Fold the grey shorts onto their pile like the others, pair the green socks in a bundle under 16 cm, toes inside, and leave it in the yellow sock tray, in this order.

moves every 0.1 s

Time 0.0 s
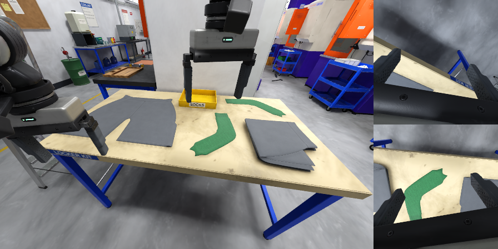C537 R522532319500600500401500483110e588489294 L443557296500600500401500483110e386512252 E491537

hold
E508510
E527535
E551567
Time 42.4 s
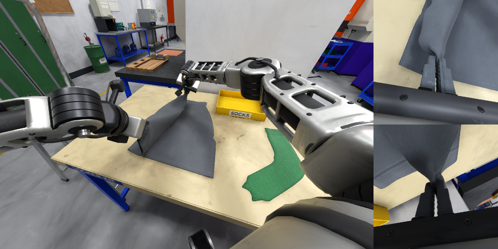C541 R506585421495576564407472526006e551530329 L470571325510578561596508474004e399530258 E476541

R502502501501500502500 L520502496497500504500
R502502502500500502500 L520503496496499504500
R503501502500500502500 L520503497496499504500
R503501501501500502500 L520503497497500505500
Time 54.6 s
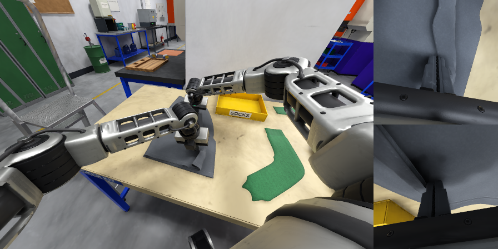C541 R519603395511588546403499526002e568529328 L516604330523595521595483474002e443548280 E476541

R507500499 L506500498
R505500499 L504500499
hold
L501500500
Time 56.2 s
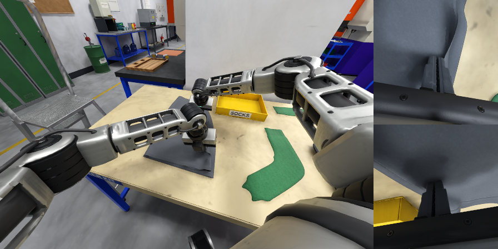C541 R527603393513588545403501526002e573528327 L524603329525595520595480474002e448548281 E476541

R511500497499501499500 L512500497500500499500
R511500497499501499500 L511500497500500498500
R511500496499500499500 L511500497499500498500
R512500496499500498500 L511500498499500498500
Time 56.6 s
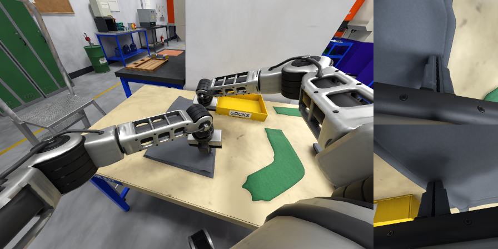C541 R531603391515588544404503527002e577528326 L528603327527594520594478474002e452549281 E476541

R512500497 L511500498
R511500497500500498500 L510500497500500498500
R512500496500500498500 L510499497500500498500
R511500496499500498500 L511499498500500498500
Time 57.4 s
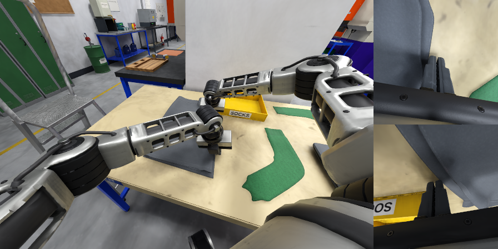C541 R541603388519588543404508526002e583527324 L537603326531593518593474475002e457550281 E476541

R504500499 L504499499
R502500499
hold
hold
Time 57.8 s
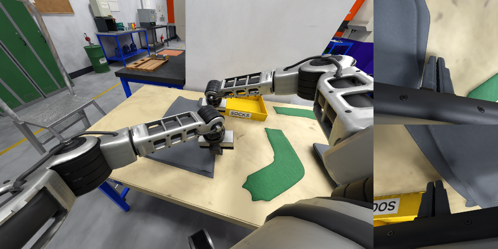C541 R543603388520588543404509527002e585527323 L539603325532593518593473475002e458550281 E476541

hold
R499496498499501501505 L496496501499499500505
R498490496499502502507 L491490501498497501507
R497483493499503503500 L485483501497496502500
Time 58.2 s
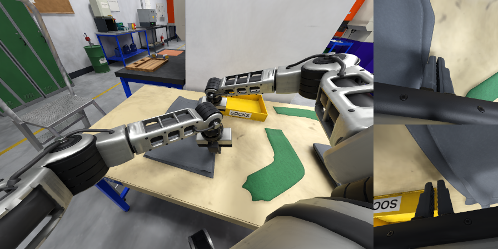C541 R542600387519589542404507528008e585526323 L536600325531594517594473478002e456549281 E476541

R496478491499505504506 L481477501496495502512
R495475489498507505500 L476475501494493502500
R493476487498507505504e505488496 L473476500494492503504
R493480487498507505500 L472481500495490503500
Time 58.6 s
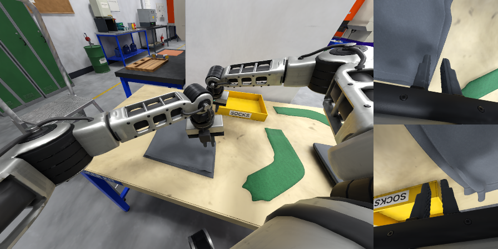C541 R540591382517591539407502536018e588522321 L527591326527596513596475488018e450543282 E476541

R493486487498507504504 L471485499496488502504
R493489487498507503500 L470488499496487501500
R492489487498507502504 L470490499497486500503
R492489487497506502500 L471491498497486500500
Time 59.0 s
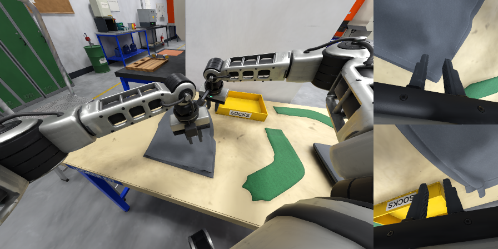C541 R536584376516593534412498547026e588519321 L512584325522597513596476511025e440540281 E476541

R492490486497506502503 L470490498497486501504
R493491486498507503500 L470490498497487501500
R492491487498507503504 L470491498498487501504
R492491487498507502500 L470492498498486501500
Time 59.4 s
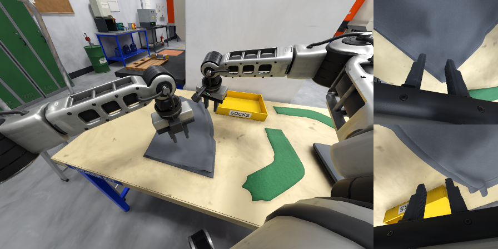C541 R533580370515594529417496556033e588518320 L499580324519597514592478531033e430538279 E476541

R491491487498506502503 L469491498497486500503
R491492487497506502500 L469491497497486500500
R491492487497507502504 L469492497497486501504
R491492487498507503500 L469493497497486501500
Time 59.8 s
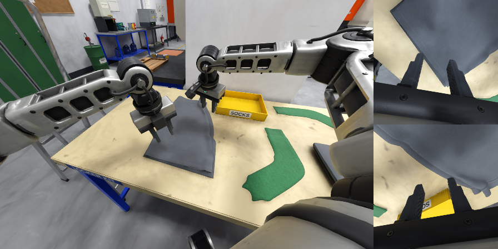C541 R529576364515596524423496564040e586516321 L486577323515598513584480551040e421537275 E476541

R491492487498507503504 L469493496498486501504
R491493486498507502500 L468493496498486501500
R490493486498507502503 L468493496497487500503
R490494487497506502500 L468494496497487500500
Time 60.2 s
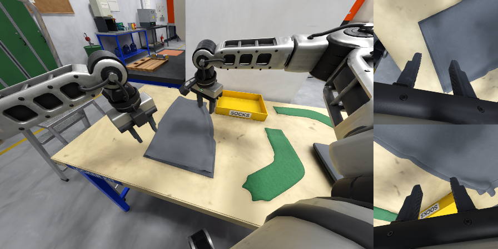C541 R525573358514597520430495572047e585515321 L472574321512598513571483568047e412535270 E476541

R490494487497506503504 L468494495498486501504
R490494487498507503500 L467494495497486501500
R489494486498507502504e494493501 L467495495497486501504
R489495487498507502500 L467495494498486501500
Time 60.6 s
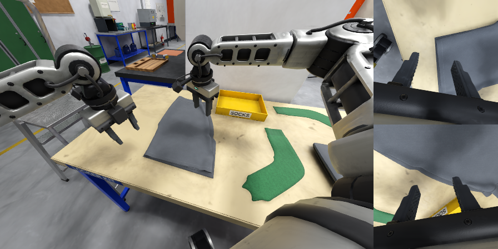C541 R521571352512598515438495578055e583513322 L458571319508599511555486582055e404534264 E476541

R489495487498506503503 L467495493498486500503
R489496486497506503500 L467496494497486500500
R488496487497507502504 L467496494497486501504
R488496487497507502500 L466496493497486501500
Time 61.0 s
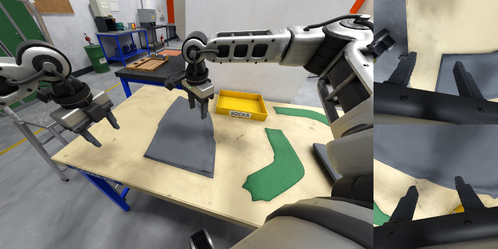C541 R516569347510599511446496584062e581512322 L443569316506599509536489592062e398533257 E476541

R488496487498507502503 L465497492498486501503
R488496487498507503500 L465497492498486501500
R487497487498506503504 L466497492497487500504
R487498487498506502500 L466497491497487500500
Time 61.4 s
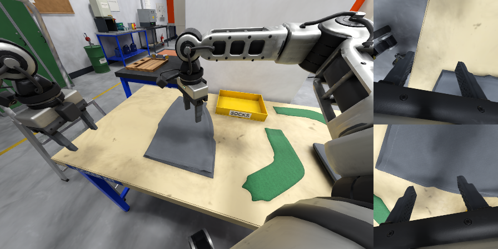C541 R510567341507600507455497589069e578511323 L428568312504600506517493598069e392532249 E476541

R487498486498507502504 L465498490498486501504
R487498486497507503500 L464498490498486501500
R486498487497506503503 L464498490497486501503
R486499487498506502500 L464499490497486501500
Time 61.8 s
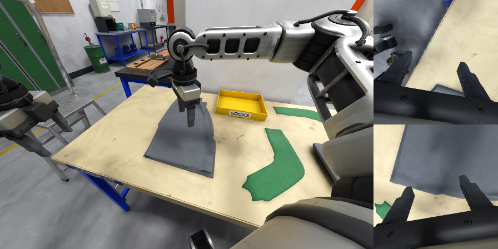C541 R504567335504600503464499593076e574511324 L413567308502600503496497600076e388532242 E476541

R486499487498507502503e491495501 L464500490498486501503
R487499488498506502500 L467500490498488500500
R489499490498505502500 L472499491498490500500
R492500493498504502500 L479500493498492501500
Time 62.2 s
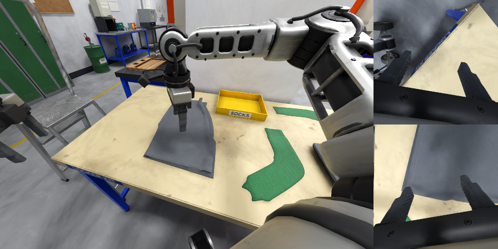C541 R499566330501600500473500596079e571509324 L399567303501600500479500598079e385532235 E476541

R494500495 L485500495499494501500
R497500497500501501500 L493500497
R499500499 L498500499500499500500
hold
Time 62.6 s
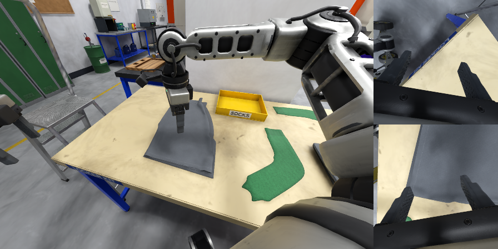C541 R498566329500600500474500597079e570509324 L396567302501600500474500597079e384531234 E476541

hold
B500500499
B501500492
B502500480
L501500501 B504500465
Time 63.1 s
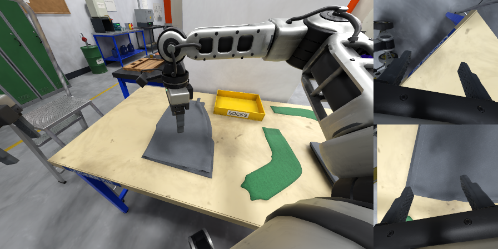C541 R498566329500600500474500597079e571509324 L397567302501600500475500597079e385531236 E476541

B505500452
R501500501 B506500441
L500500501 B506499433
R501500500 B507499428
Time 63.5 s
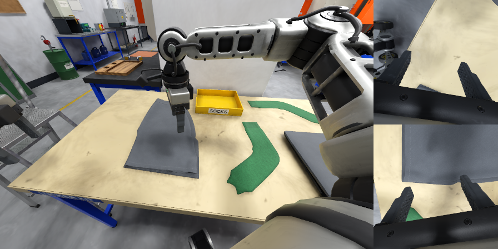C541 R498566329500600500474500597079e571509324 L397567303501600500475500597079e385531234 E476541

R501500500500501500500 L501499501 B507499427
B507500429
B507500434
B506500442
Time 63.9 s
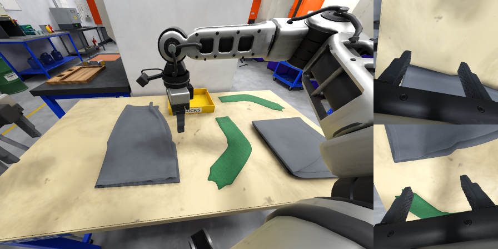C541 R499566329500600500475500597079e573509323 L397567303501600500475500597079e385531238 E476541

B505500453
L500500499 B503500466
R499500499 B502500480
L499500499
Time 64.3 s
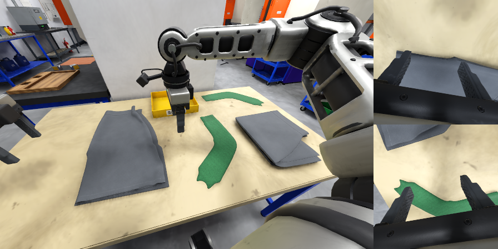C541 R498566329500600500475500597079e570509324 L397567303500600500475500597079e384531234 E476541

R498500500500499500500 L498500499
R499500500
L500500499
hold
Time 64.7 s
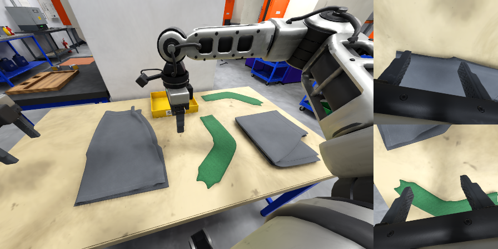C541 R498566329500600500474500597079e570509324 L396567302501600500475500597079e384531234 E476541

hold
hold
E514500
E541500
E570500
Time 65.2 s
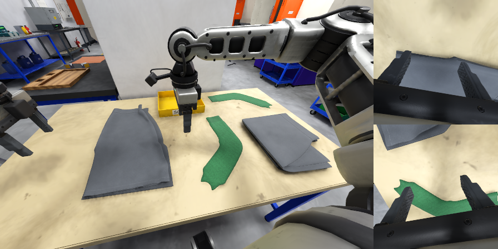C541 R504566329500600500480500598079e575509321 L401567308501600500480500598079e385531241 E479541

E586500
E579500
E553500
hold
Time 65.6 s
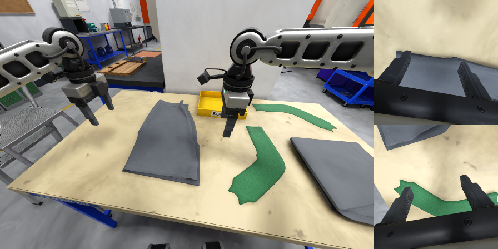C541 R536566325500600500512500599079e601509293 L432567338500600500513500599079e395531279 E498541

hold
hold
hold
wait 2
R497502503 L503501503
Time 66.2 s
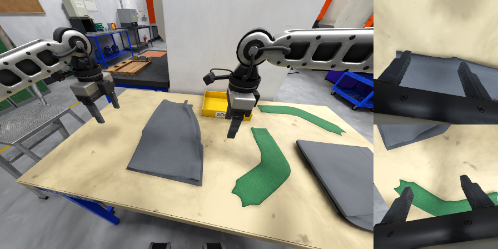C541 R540566324500600500516500599079e603509290 L436567341500600500516500599079e397531283 E500541

R493503508500500501500 L507503506
R489506513 L511506510
R487508516500500501500 L514507513
R484511518501501502500 L516509515500501500500
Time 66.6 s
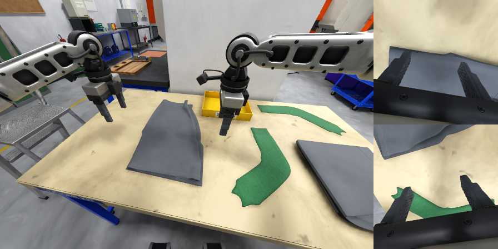C541 R535569330498600500516501599079e599511293 L441570345501600499516500599079e401532287 E500541

R482512520501501503500 L518512516
R482514520 L518514515
R483515519501501502500 L517515514
R483516517501501503500 L515515513501501500500
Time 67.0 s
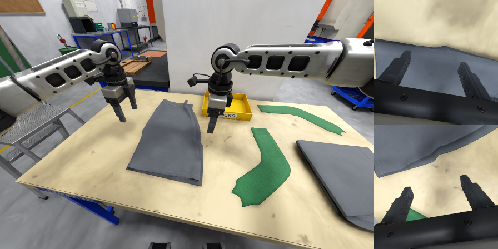C541 R527575338495600501518500598079e591514299 L449576352500600499517501599079e408534293 E500541

R484516516 L515516513
R484517515501500502500 L514517512
R485519514501501502500 L513518510
R486519512501501503500 L511518508500501500500
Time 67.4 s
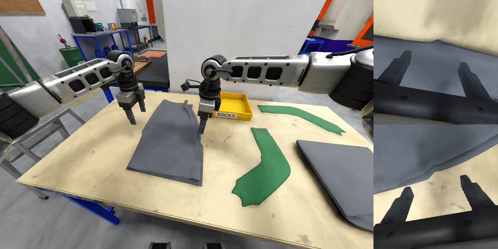C541 R520583344492600501519500598079e584519302 L454583357500600500518500598079e414536296 E500541

R487519511501501503500 L510519508
R487519510 L509520506
R487520509501500502500 L509521505
R488522507500500502500 L507521504
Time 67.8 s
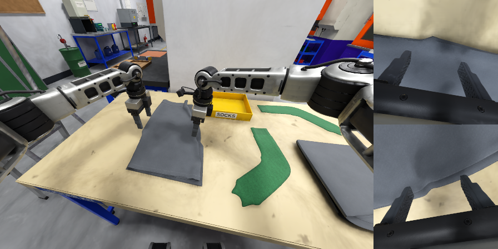C541 R514592348488599502519500598079e579525305 L458592359500600500519500598079e419540298 E500541

R489523506 L507522503
R491522505501500501500 L505522503
R493520504501500501500 L504521502
R495515502 L503516501
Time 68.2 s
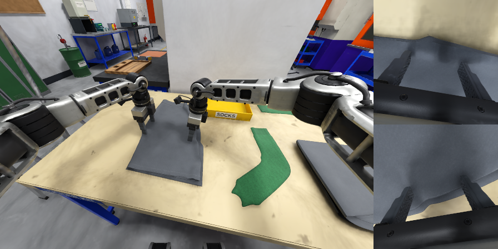C541 R511601350487599502519501598079e574531306 L460601360500600500519500598079e422544299 E500541

R496510501500500501500 L501511500
R498506501 L500506500
hold
hold
hold
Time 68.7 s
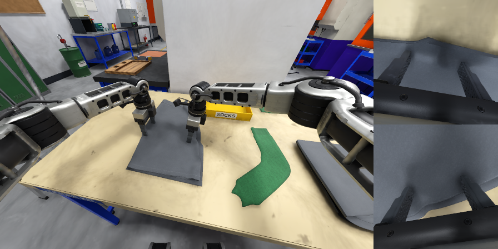C541 R510603351486599502519501598079e573533306 L460604360500600500519500598079e423546299 E500541

R500500500 L500500500
R500501500 L500502500
R500502500 L500504500
R500502500 L500505500
R499502500 L500504500
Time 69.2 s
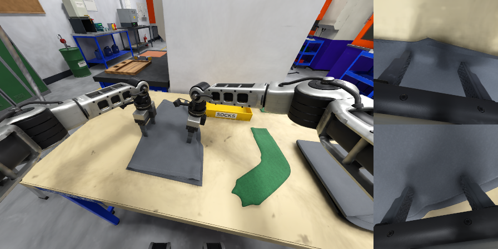C541 R510604351486599502519501598079e573533306 L460605360500600500519500598079e423546299 E500541

R499502500 L500504500
R500502500 L500504500
R500503500
hold
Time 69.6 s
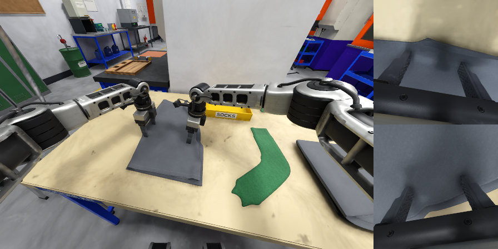C541 R510605351486599502519500598079e572534306 L461605361500600500519500598078e423546299 E500541

R499502500 L500504500
R499503500
hold
R500503500
L500505500
R500504500
hold
R500504500500500500495 L500504500500501500495
